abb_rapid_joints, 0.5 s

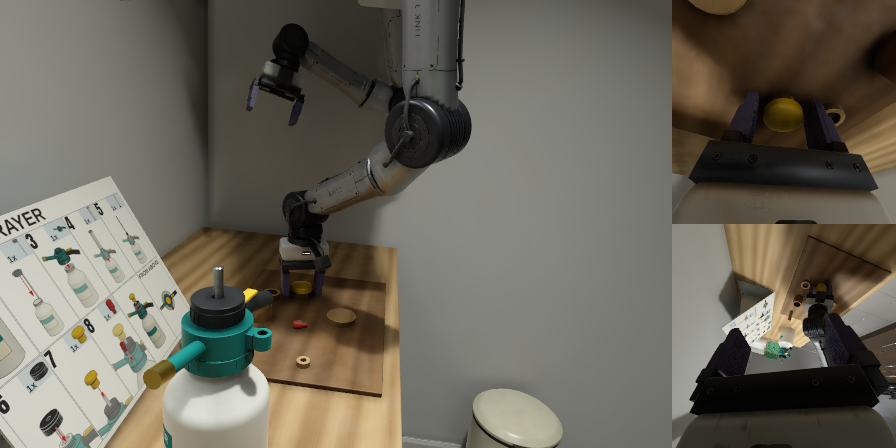R joints -22 14 -1 140 34 -100 -90, 262 -195 375, 16 39 -91, -92 -27 -28, 94. L joints -12 0 -43 70 -9 -60 -30, 163 16 35, 0 0 -100, 98 22 0, 58. Torso joints 707. Base. Camera 134 919 450, -3 -96 -29, -100 1 8
T_ROB_R: MoveAbsJ [-21.8,13.7,-1.3,139.5,34.2,-100.4,-90.2], vmax, fine, tool0;
T_ROB_R: g_MoveTo 94.0;
T_ROB_L: MoveAbsJ [-12.3,0.4,-42.9,69.6,-9.0,-60.4,-30.4], vmax, fine, tool0;
T_ROB_L: g_MoveTo 58.2;
Set_torso [707.4];
Set_base [0.0,0.0,0.0];

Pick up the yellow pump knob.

T_ROB_L: MoveAbsJ [-12.4,0.4,-43.1,69.6,-9.8,-60.4,-29.9], vmax, fine, tool0;
T_ROB_L: g_MoveTo 30.2;
Set_base [0.0,-0.1,0.0];
